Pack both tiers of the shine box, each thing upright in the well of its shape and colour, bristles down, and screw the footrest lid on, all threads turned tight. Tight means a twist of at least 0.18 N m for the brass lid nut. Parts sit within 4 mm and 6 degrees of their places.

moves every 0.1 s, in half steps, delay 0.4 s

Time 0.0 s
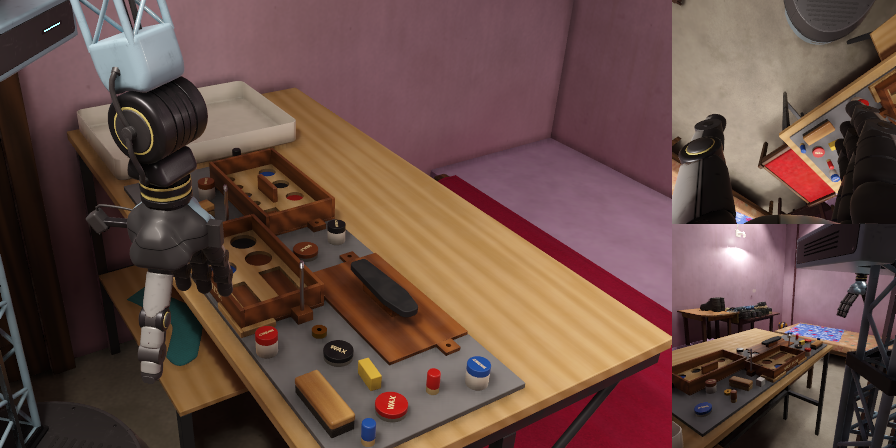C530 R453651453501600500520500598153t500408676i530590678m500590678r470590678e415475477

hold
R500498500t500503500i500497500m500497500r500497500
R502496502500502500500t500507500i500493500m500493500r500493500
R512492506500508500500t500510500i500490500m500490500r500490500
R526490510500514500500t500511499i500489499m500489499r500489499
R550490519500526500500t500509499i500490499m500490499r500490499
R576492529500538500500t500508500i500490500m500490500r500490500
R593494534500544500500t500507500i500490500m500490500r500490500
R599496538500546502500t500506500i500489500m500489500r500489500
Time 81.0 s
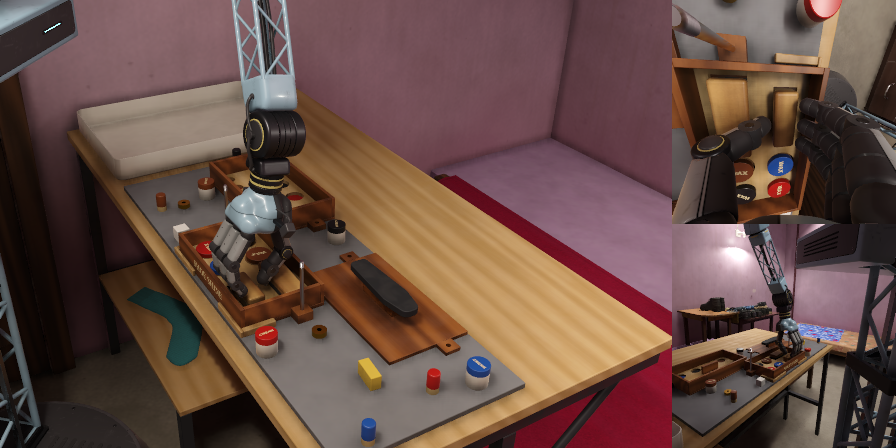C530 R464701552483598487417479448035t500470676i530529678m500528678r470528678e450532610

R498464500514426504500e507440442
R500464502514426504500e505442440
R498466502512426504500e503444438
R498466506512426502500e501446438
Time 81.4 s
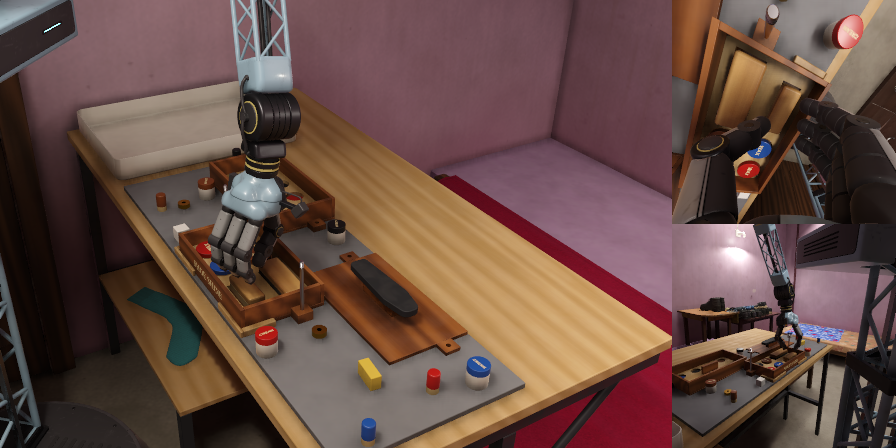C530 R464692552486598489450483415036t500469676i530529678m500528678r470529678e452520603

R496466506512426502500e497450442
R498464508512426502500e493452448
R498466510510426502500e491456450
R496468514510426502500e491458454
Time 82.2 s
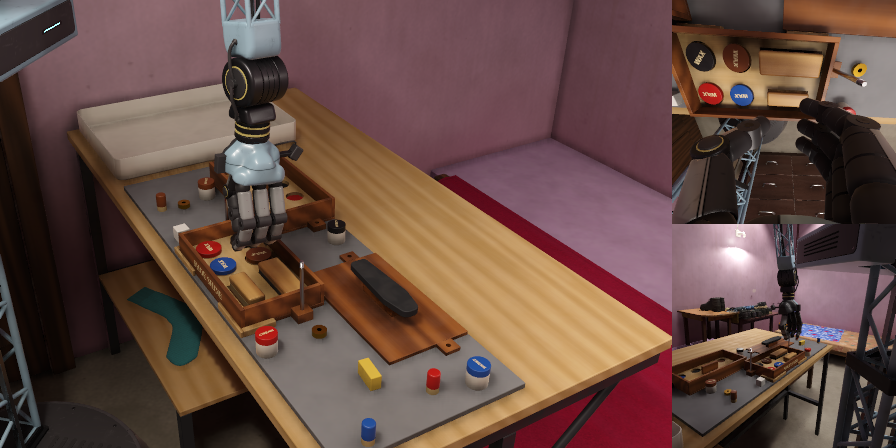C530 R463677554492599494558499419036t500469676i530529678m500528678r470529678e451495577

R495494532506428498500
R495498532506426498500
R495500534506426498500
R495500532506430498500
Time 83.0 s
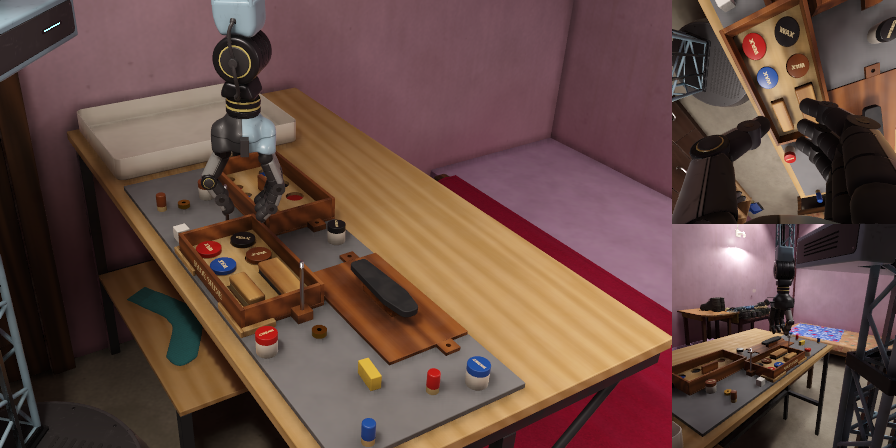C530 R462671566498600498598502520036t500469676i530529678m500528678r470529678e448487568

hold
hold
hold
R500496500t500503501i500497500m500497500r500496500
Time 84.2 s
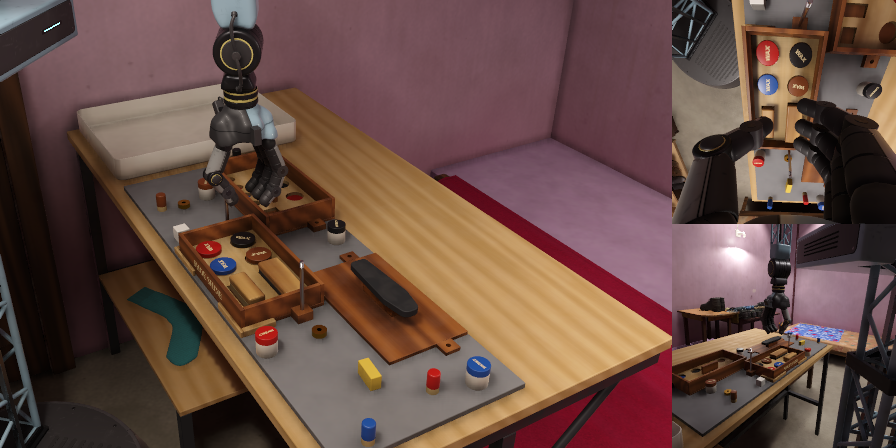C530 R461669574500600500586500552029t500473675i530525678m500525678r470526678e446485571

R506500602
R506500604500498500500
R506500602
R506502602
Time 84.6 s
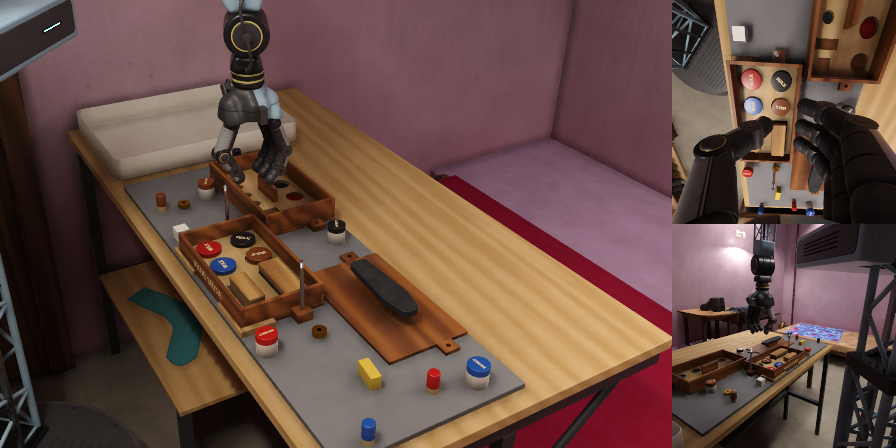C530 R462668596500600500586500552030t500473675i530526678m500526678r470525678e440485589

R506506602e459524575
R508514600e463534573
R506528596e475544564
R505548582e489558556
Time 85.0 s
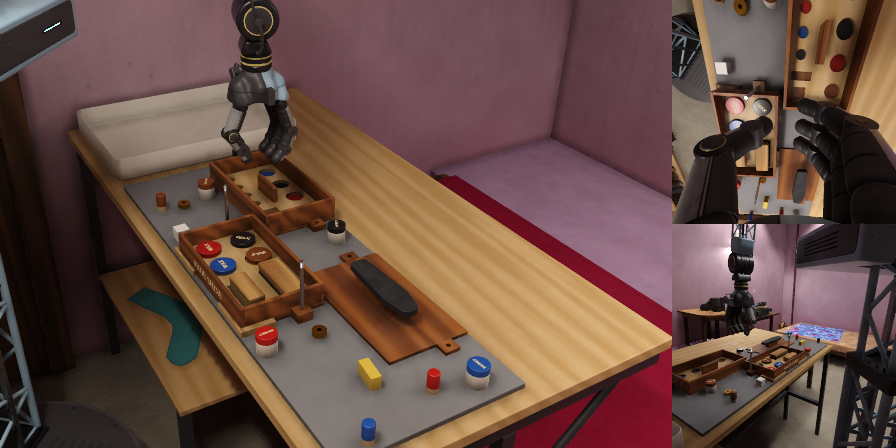C530 R463668615500600500585500552030t500472676i530526678m500526678r470525678e432488606

R503566568e501570548
R503572544
R502566524
R502552510
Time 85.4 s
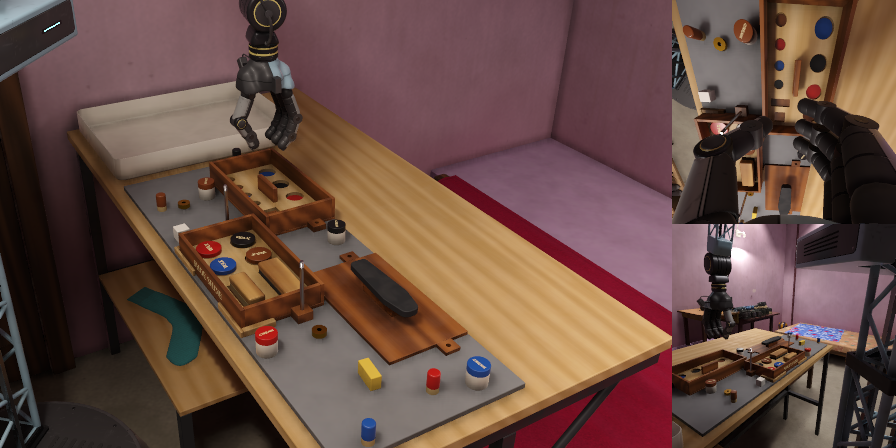C530 R465670638500600500585500552030t500472676i530526678m500526678r470525678e424496621

R500536502
R498520498
hold
hold
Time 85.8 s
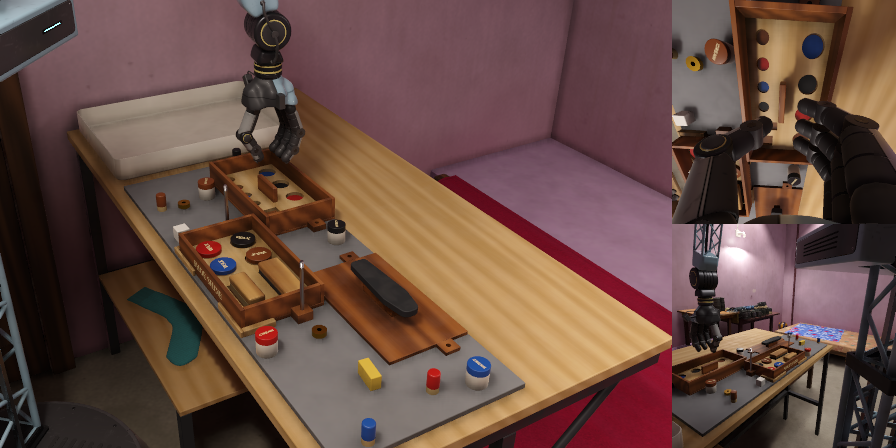C530 R466686651499600499585501552030t500472676i530526678m500526678r470525678e425510630

R500498500
hold
hold
hold
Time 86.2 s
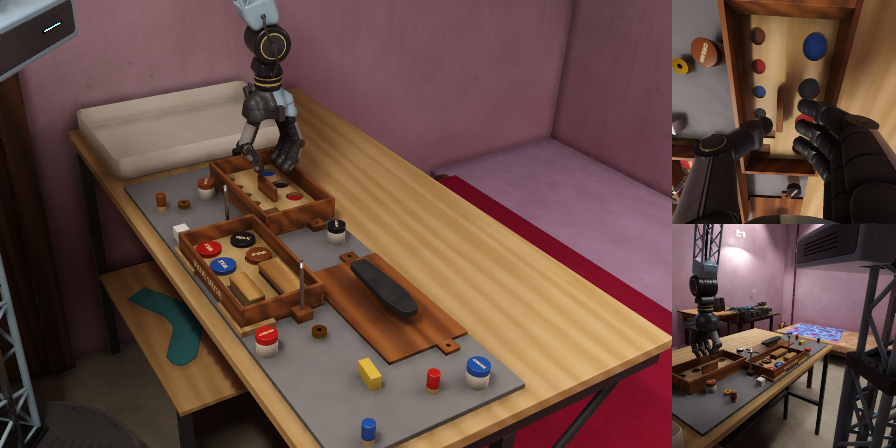C530 R466691652500600500585500552030t500472676i530526678m500526678r470525678e427515631

R500520500t500503500i500498500m500497500r500497499
R500538502t500502499i500500501m500499500r500498499
R500548502t500508497i500497499m500497499r500495498
R500542502t500501500i500498500m500499500r500499500
R498536500t500502500
R500524500t500503500i500498500m500498500r500499500
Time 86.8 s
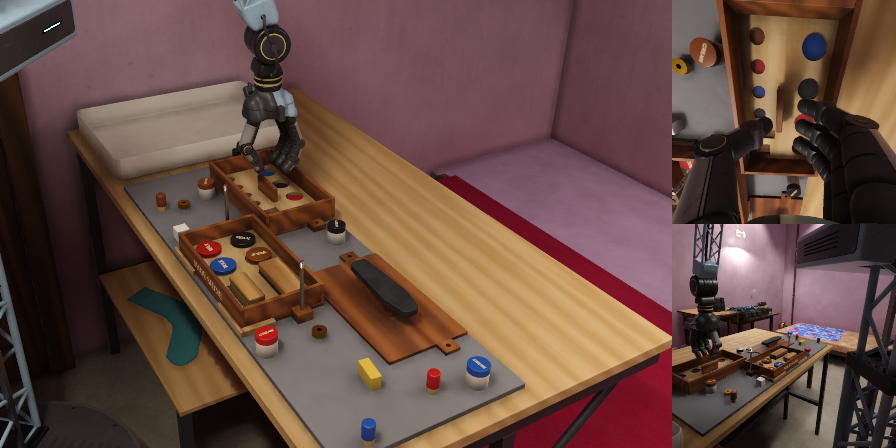C530 R466692652500600500585500552030t500473676i530526678m500525678r470525678e427516631

R500514500
Rt500506498i500498499m500497499r500497499
Rt500507498i500497499
Rt500499501i500500501m500501501r500501501
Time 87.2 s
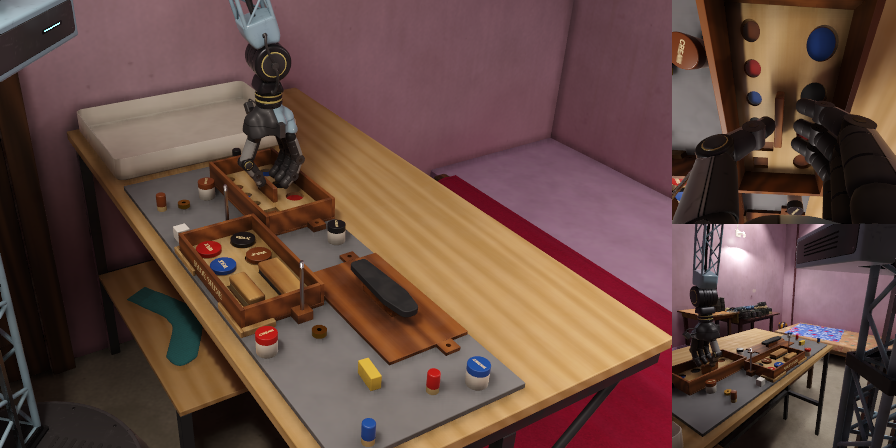C530 R465702652500600500585500552025t500475675i530524678m500523678r470522678e430525632

Rt500497501i500501501r500502501
Rt500496502
Rt500498500i500499500m500499500r500499500
Rt500499500i500495500m500495500r500496500
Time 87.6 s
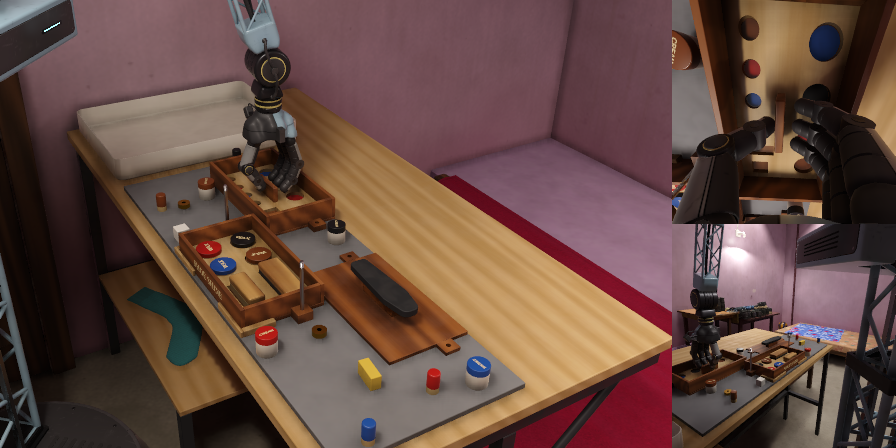C530 R465704652500600500585500552020t500478675i530522677m500521677r470520677e430526632

Rt500501500
Rt500501500i500495500m500495500r500496500
Rt500501500i500495500m500495500r500496500
Rt500499500i500495500m500495500r500496500
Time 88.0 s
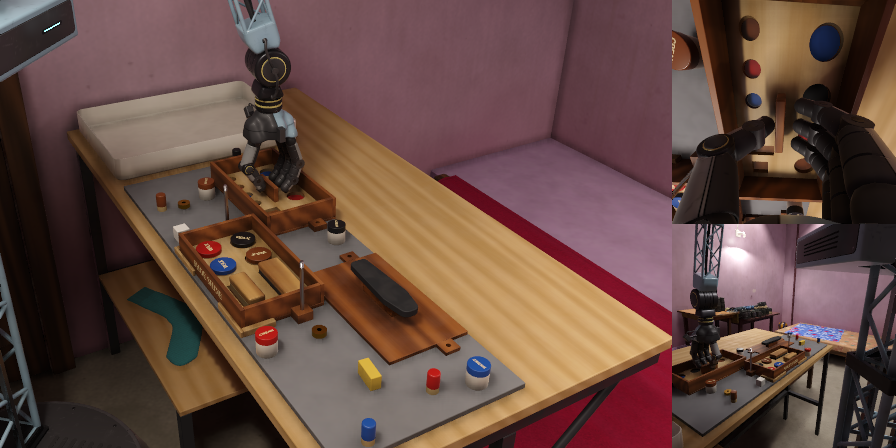C530 R466704652500600500585500552024t500475676i530522678m500522678r470521678e430526632

Rt500499500i500495500m500495500r500496500
Ri500495500m500495500r500496500
Ri500495500m500495500r500496500
Ri500495500m500495500r500496500
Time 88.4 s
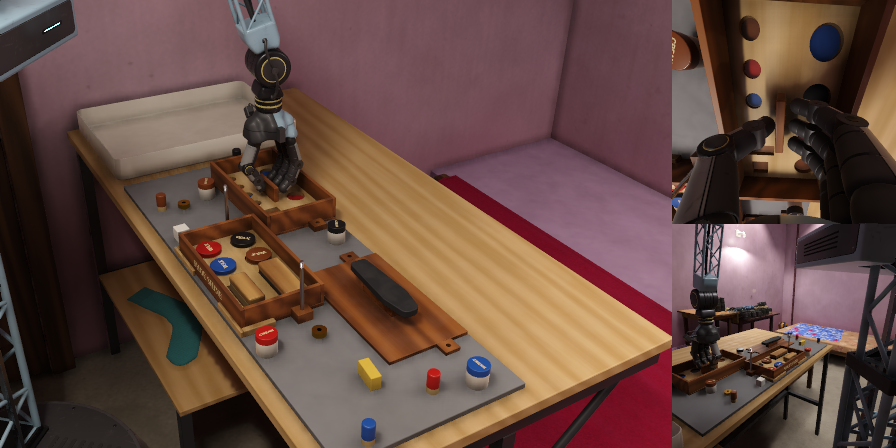C530 R466704652500600500585500552017t500476676i530516678m500516678r470517678e430526632

Ri500496500m500495500r500495500
Ri500500499m500499500r500495500
Rt500503499i500498499m500498499r500500499
Rt500510497i500495498m500495497r500497498
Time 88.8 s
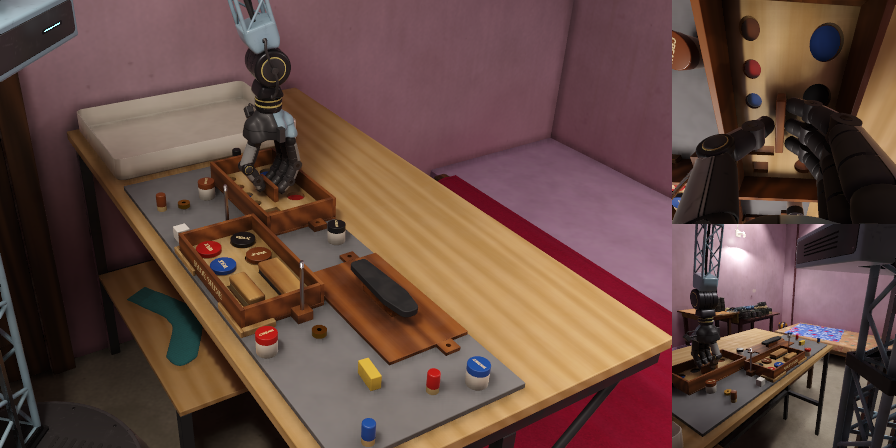C530 R466704652500600500585500552013t500475676i530510678m500511678r470512678e430526632

Rt500517494i500491497m500491496r500494497
Rt500521492i500488495m500488495r500490496
R500498498t500519492m500488495
R500486498t500519492i500487495m500487495r500490496
R500470500
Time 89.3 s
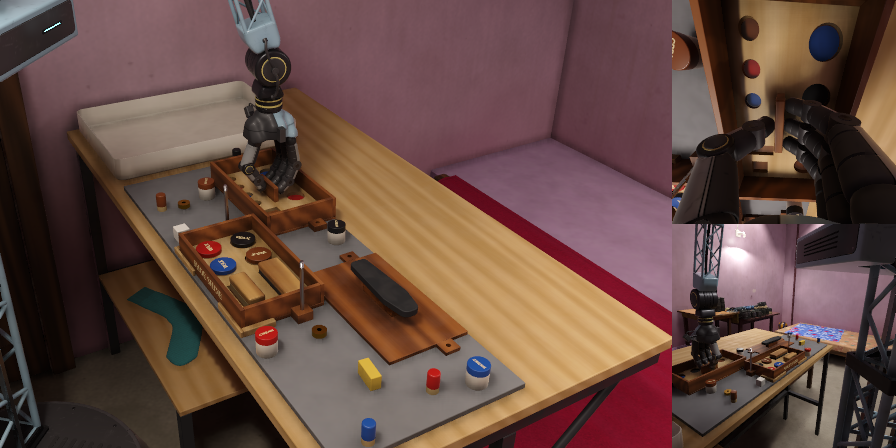C530 R466704652500600500585500552009t500477675i530509678m500509678r470509677e430526632

R500446500
R500426496m500487494r500489495
R500412488
R500404478
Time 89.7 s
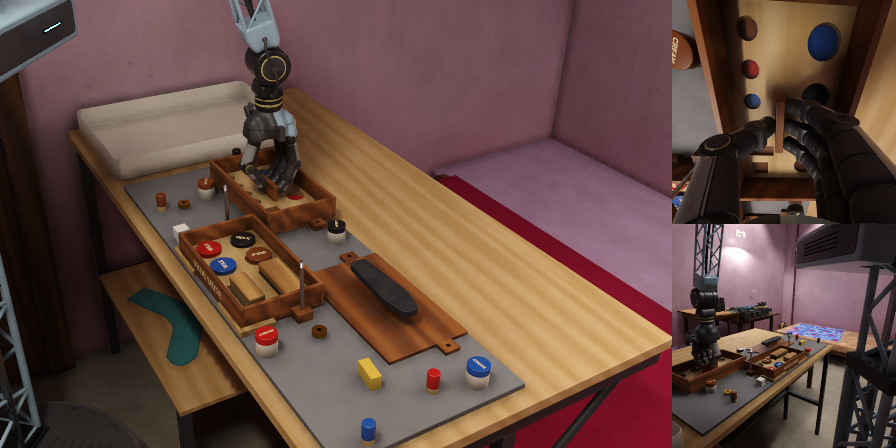C530 R466702652500600500585500552007t500479675i530508678m500508678r470509677e430525632

R499406462
R497414444
R497432426
R497450412
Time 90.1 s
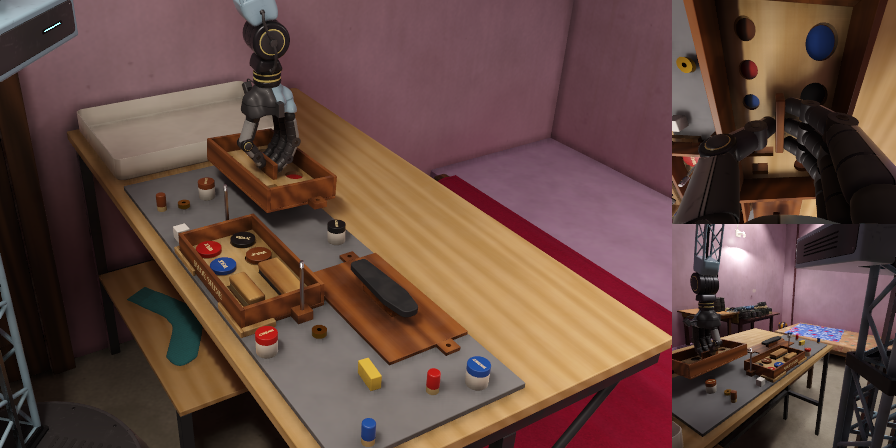C530 R465686651500600501585499552006t500479675i530508678m500508679r470509678e427512629

R494470402
R494484400
R494494398
R496496396
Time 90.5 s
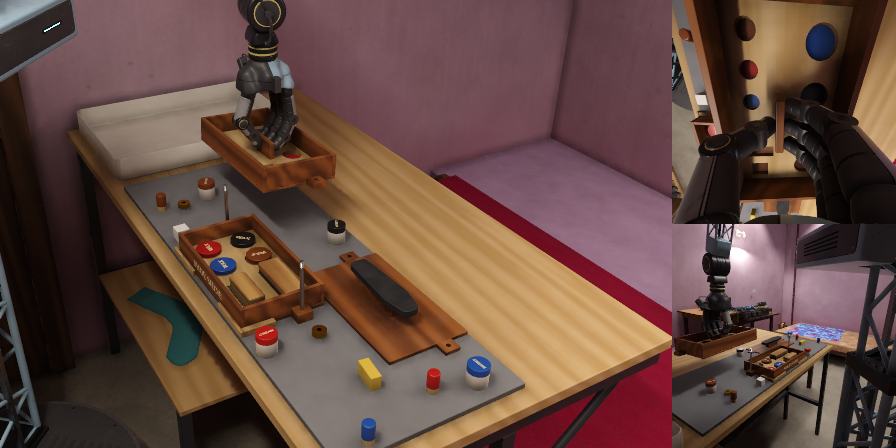C530 R465669637501600501585499552006t500479675i530508678m500508679r470509678e425494619

R494498396498502502500
R494498398
R494498400
R494498402
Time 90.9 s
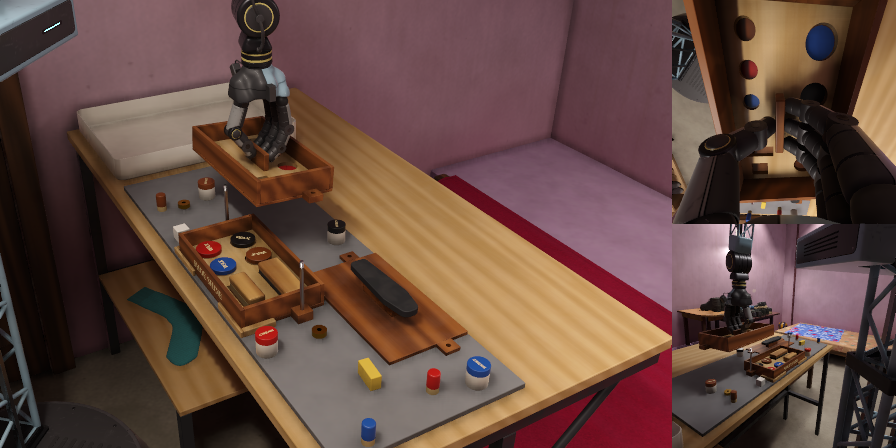C530 R464667615500600500585499552006t500479675i530508678m500508679r470509678e431487605

R494500410
R495502420
R497504434
R497506446
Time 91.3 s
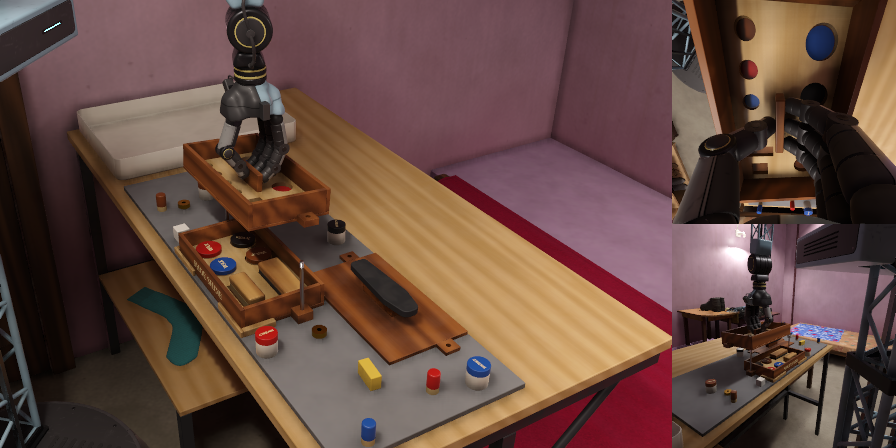C530 R463667596500600500586500552006t500479675i530508678m500508679r470509678e439485589

R497508460
R498508472
R498506486500502500500
R500504494
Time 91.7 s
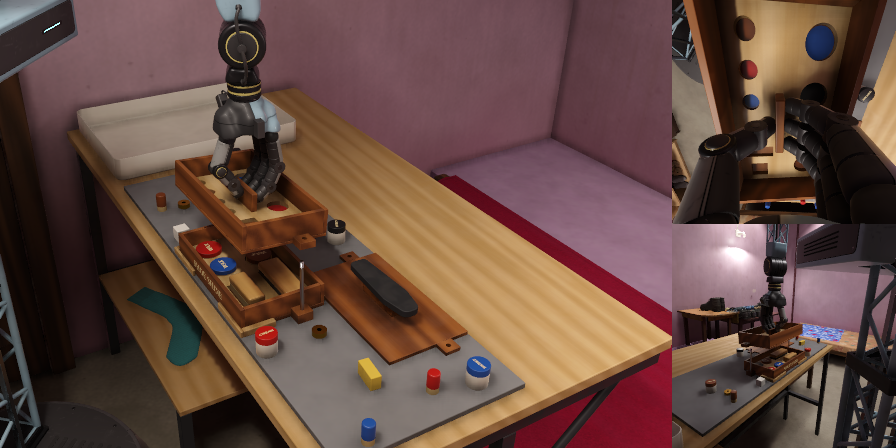C530 R462668576500600500586500552006t500479675i530508678m500508679r470509678e445484574

hold
hold
hold
hold
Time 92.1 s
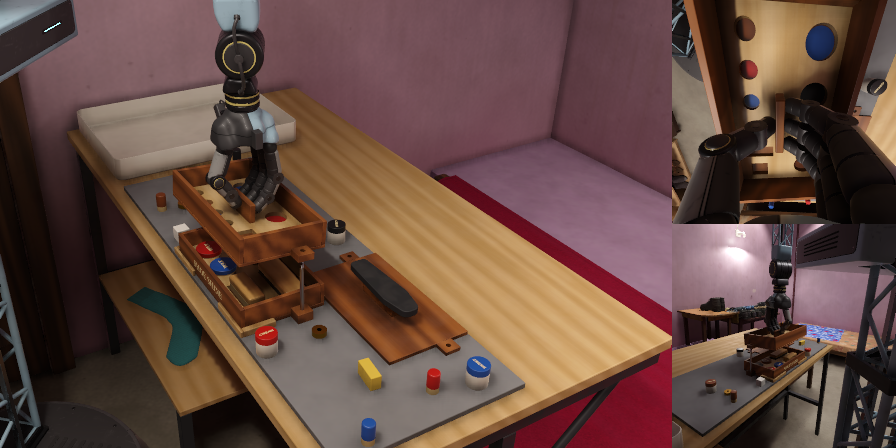C530 R462670571500600500586500551006t500479675i530508678m500508679r470509678e448486569

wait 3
R496502498506500494500
R496506498510502488500i500487494
R496508496
R498508500
R498508504
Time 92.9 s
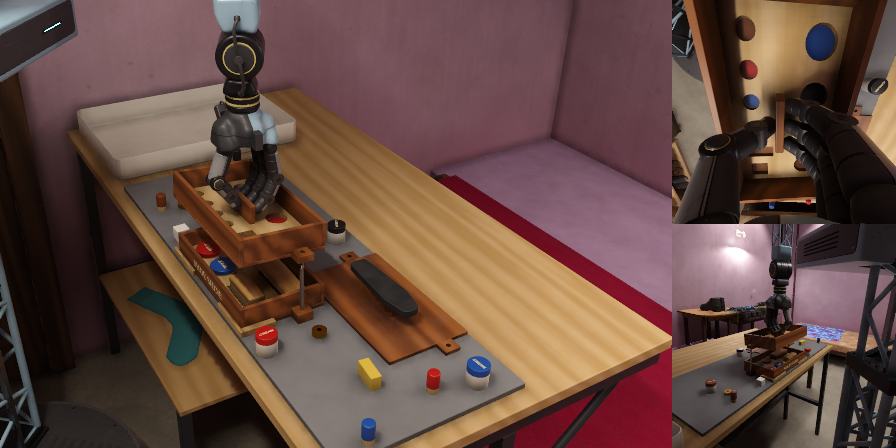C530 R462670571500600500586500551006t500479675i530508678m500508679r470509678e448486569

R500508500
hold
hold
R500498500
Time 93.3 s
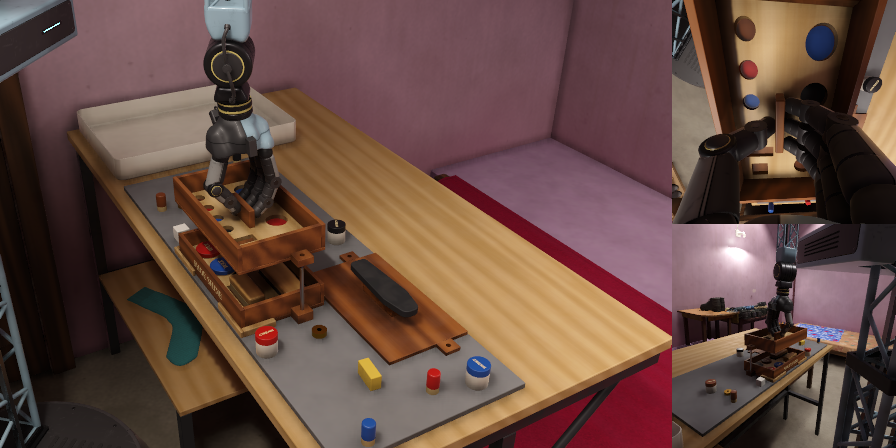C530 R461672571505600504586494550006t500479675i530508678m500508678r470509677e451488562

R500498500
hold
hold
R500514500
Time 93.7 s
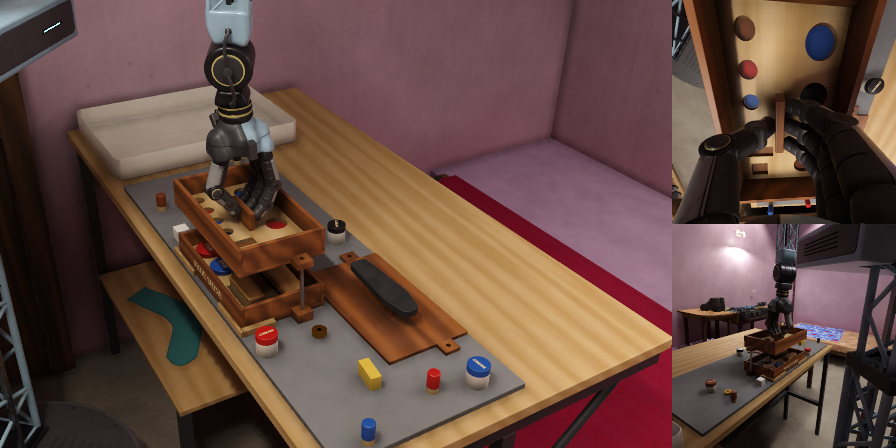C530 R461674571505600504586494550006t500479675i530508678m500508678r470509677e452489562

R500534500
R500544500
R500544500e528548490
R498544498e526548490
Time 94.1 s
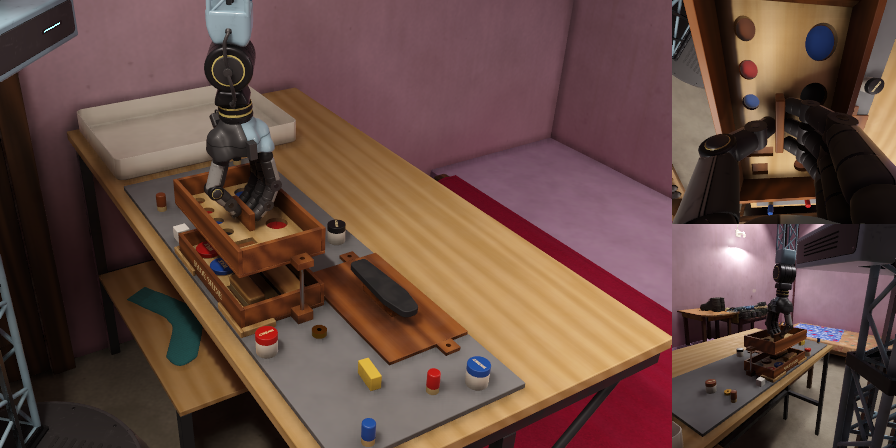C530 R461674571505600504586494550006t500479675i530508678m500508678r470509677e452490562

R498542498
R500532500
R500520500
R498508500
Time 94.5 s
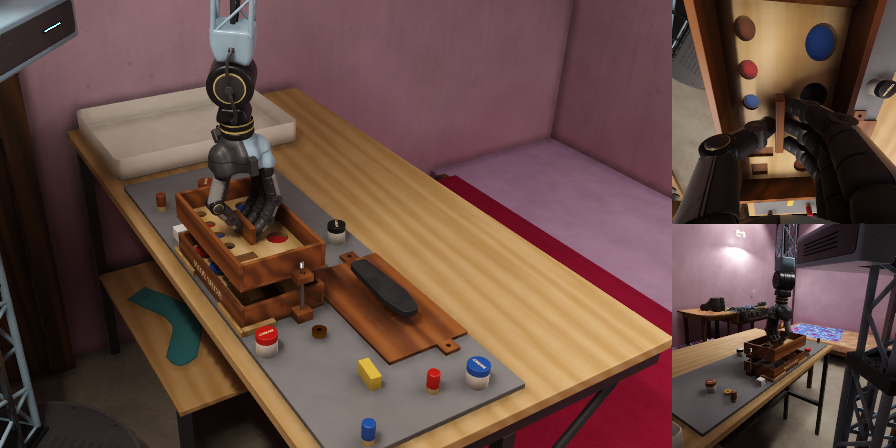C530 R461683571505600504586494550006t500479675i530508678m500508678r470509677e457499561

hold
hold
Rt500518493i500487493r500490496
hold
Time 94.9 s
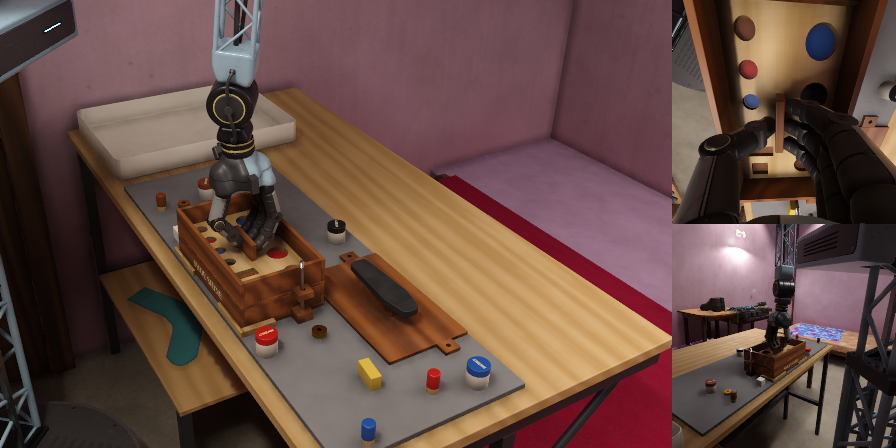C530 R461691571505600504586494550006t500479675i530507678m500508678r470509677e461507561

hold
R500502500t500509497i500493497m500493497r500495498
Rt500500499i500500501m500499500r500499500
Rt500499500i500501500m500501500r500501500
hold
Rt500499500i500501500m500501500r500501500
Ri500501500m500501500r500501500
Rt500495500i500506500m500506500r500506500
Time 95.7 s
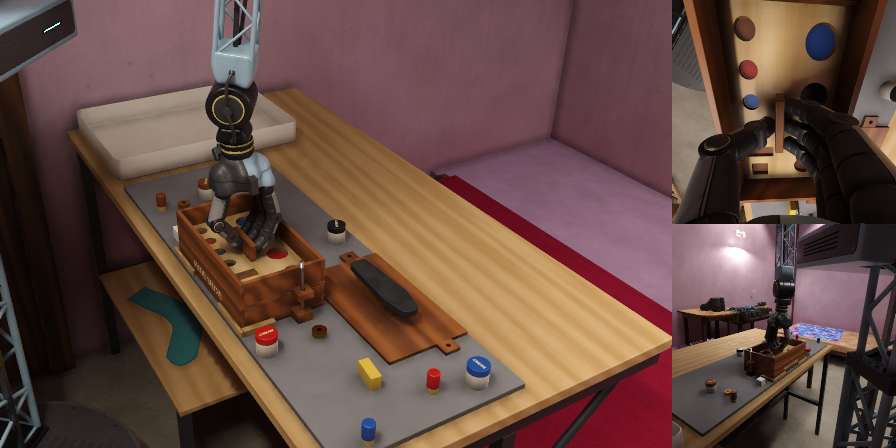C530 R461691571505600504586494550008t500477675i530508679m500509679r470509678e461507561

Rt500492500i500510499m500510499r500511500
Rt500493500i500512499m500512499r500511500
Rt500497500i500509500
R500492500t500500501m500505500
R500476500t500502500
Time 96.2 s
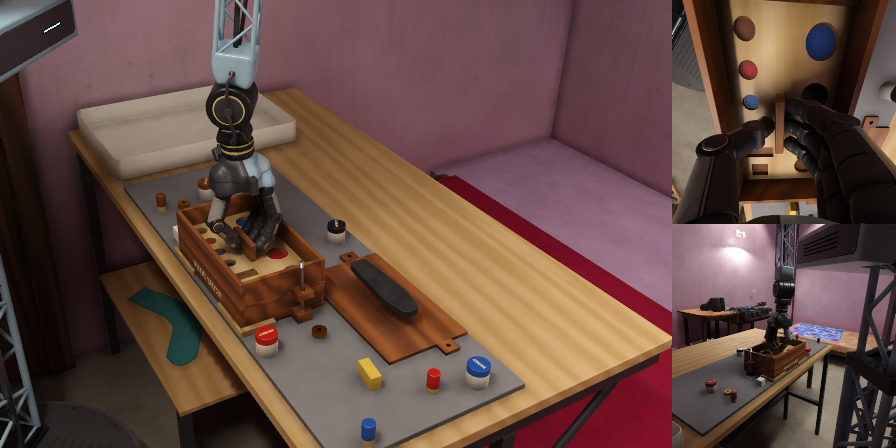C530 R461691571505600504586494550013t500475675i530510678m500511679r470511678e461507561

R500456500t500503500
R500440500496500504500t500503500
R500436500494500508500t500504500
R500442502494500508500
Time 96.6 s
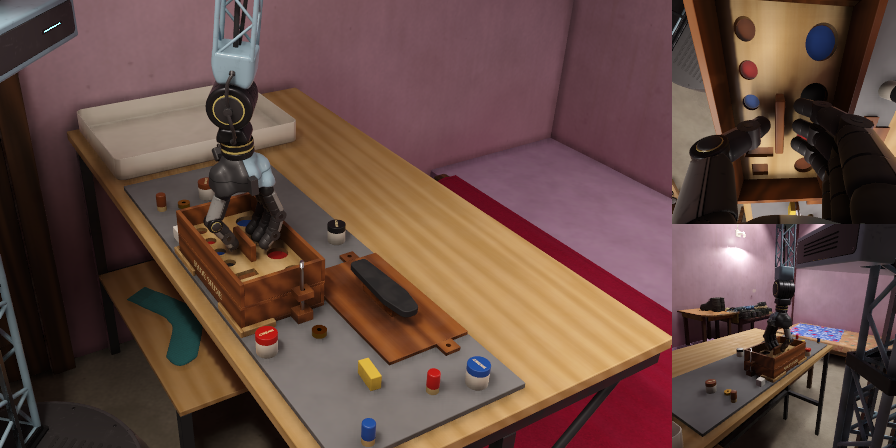C530 R461691571505600504586494550030t500469675i530521678m500522678r470522678e461506561

R502460500496500506500t500503500
R502482498
hold
R500500500
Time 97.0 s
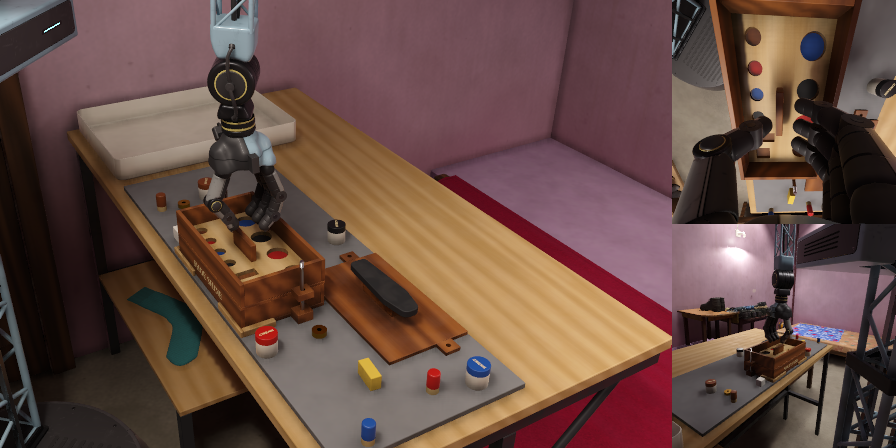C530 R461679571503600502586497550027t500472676i530522678m500522678r470522678e454494565

hold
hold
hold
Ri500501500r500501501
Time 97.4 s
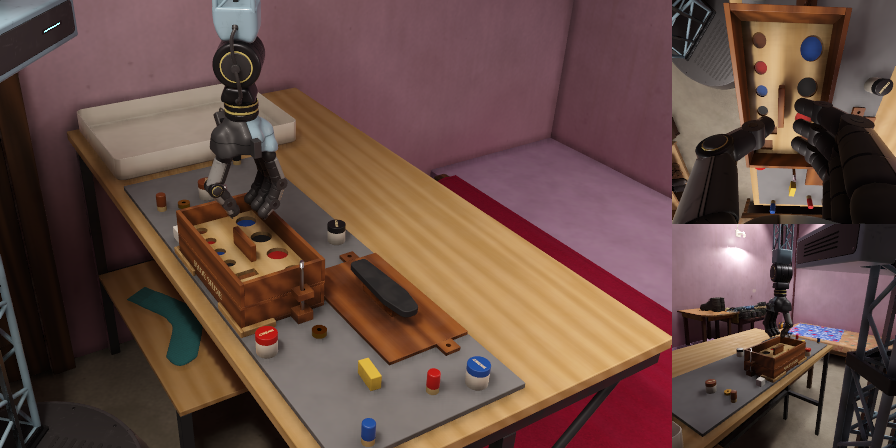C530 R461674571500600500587500550024t500475676i530522678m500522678r470522678e450490568

Rt500490504i500515504m500510503r500514504
Rt500471507i500547505m500532506r500547505
Rt500446504i500577494m500554503r500577493
Rt500442498i500583478m500555498r500583478
Rt500458495i500559474m500540494r500559474
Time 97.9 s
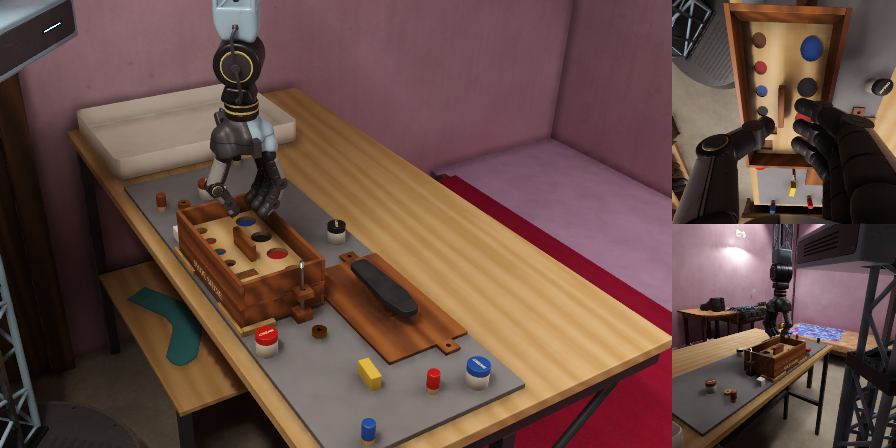C530 R461674571500600500587500550024t500475676i530522678m500522678r470523678e450489568

hold
Rt500487495i500513490r500512491
Rr500505496
R500500500500502500500t500498498m500499500
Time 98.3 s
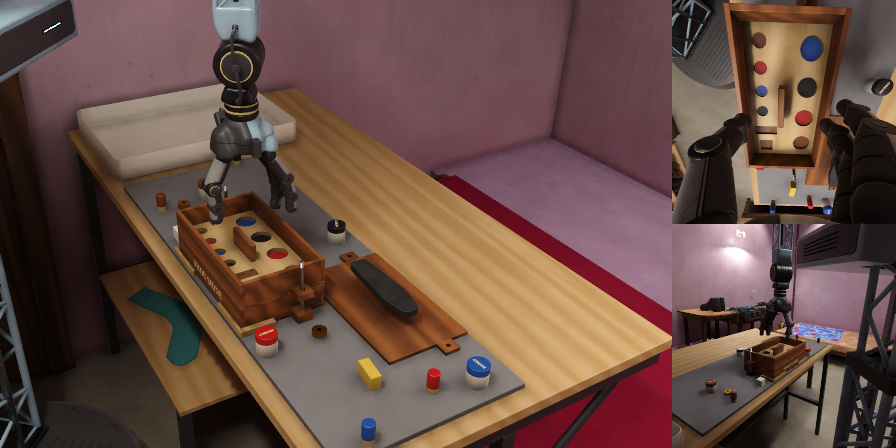C530 R461674571500600500587500550115t500432683i530593677m500570683r470593677e450490568

R502496498500504500500t500504499m500495500
R504494494500508500500t500508500m500492500
R512492484500520500500t500510500m500490500
R523490470500534500500t500511500m500490500
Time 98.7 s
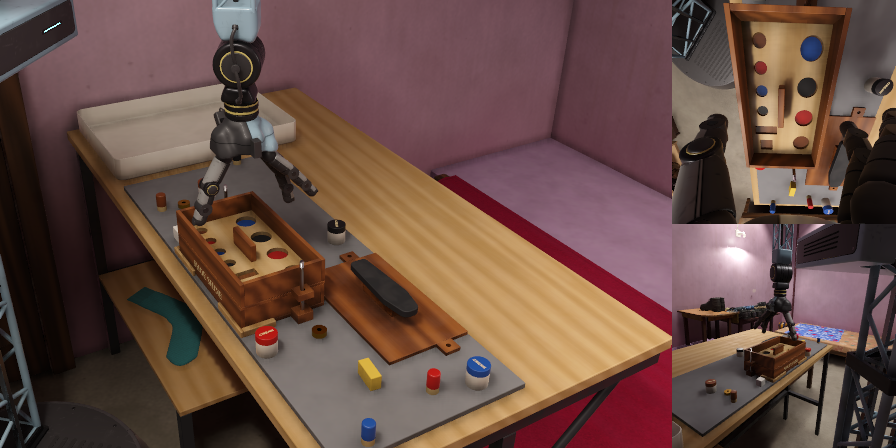C530 R461674571500600500587500550153t500408677i530625657m500590678r470624657e450489568

R537490451500554500500t500509499m500490499
R549492435500570500500t500507499m500490499
R555494429500576500500t500506499m500490499
R557498427500578500500t500506500m500490500
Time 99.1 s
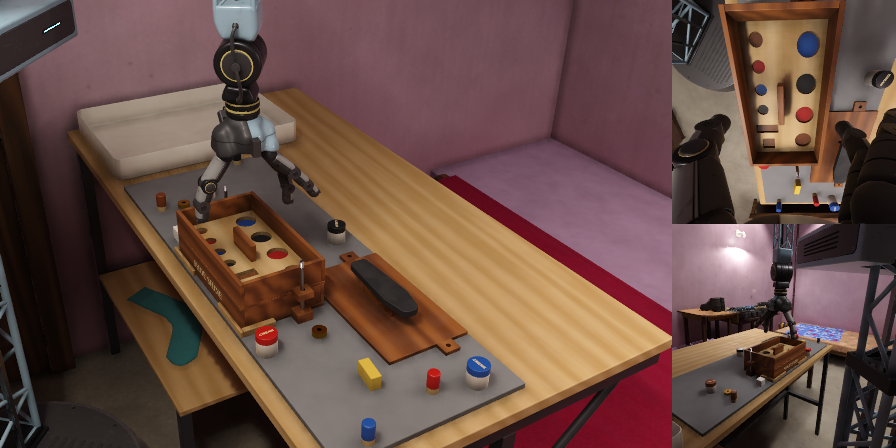C530 R462673569500600500590500543143t500415676i530625657m500582679r470624657e450489567

R555500429500578500500t500507500m500489500
R555500429498576500500t500508500m500488500
R555498429498576500500t500509500m500488500
R555500429500576498500t500509500m500488500
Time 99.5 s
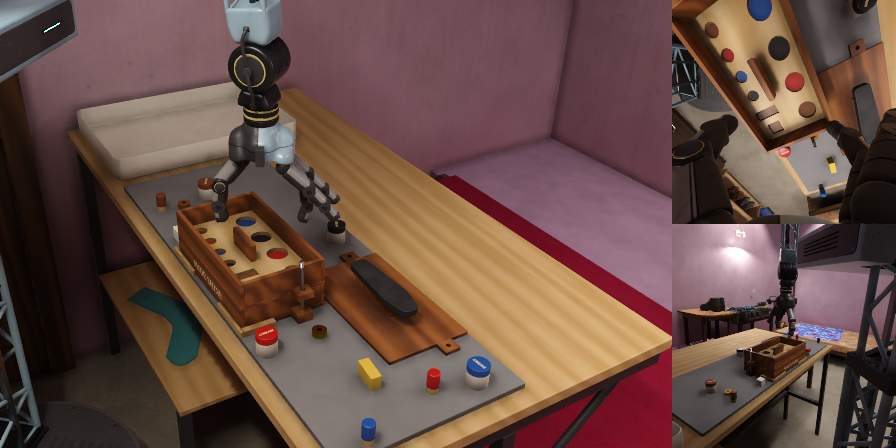C530 R471671558500600500600500502123t500424676i530625657m500570678r470624657e451488559

R555500427500576498500t500509500m500489500e516528512
R557500427498576500500t500509500m500488500e516534524
R557500431498576500500t500509500m500488500e518538520
R555500429498576500500t500509500m500488500
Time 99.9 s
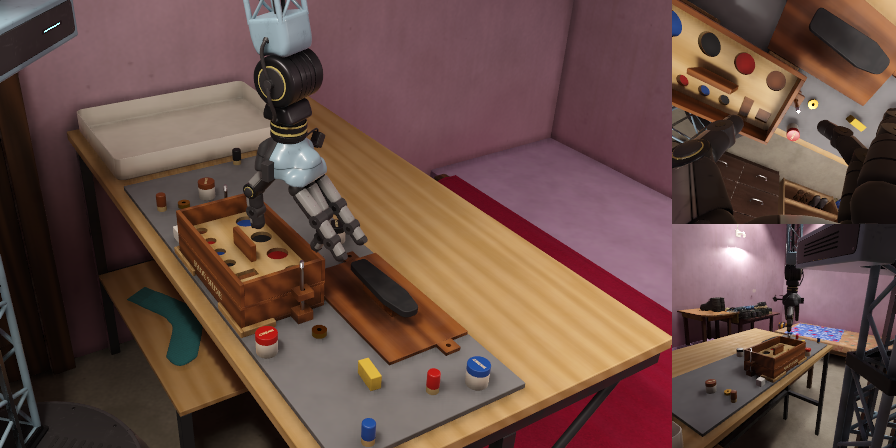C530 R485671541499600500579501439099t500433676i530625657m500555678r470624657e454491556

R555504427498576498500t500509500m500488500
R555510429498576498500t500510500m500488500
R553520431498578500500t500511500m500490500
R551534435498578500500t500512500m500495500
